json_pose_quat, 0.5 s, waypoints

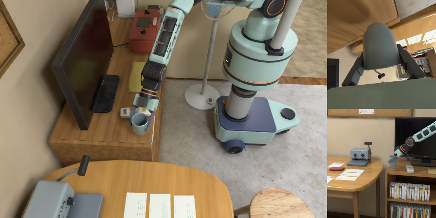R 596 589 801, 25 66 -71, -94 34 0, 65. Camera 462 1141 1563, 4 -65 -76, -100 -6 0
{"arm": {"position": [0.596, 0.589, 0.801], "rotation": [0.315, -0.529, 0.757, 0.219], "gripper": 0.065}}

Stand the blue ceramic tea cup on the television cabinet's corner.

{"arm": {"position": [0.604, 0.582, 0.765], "rotation": [0.316, -0.529, 0.756, 0.219], "gripper": 0.052}}
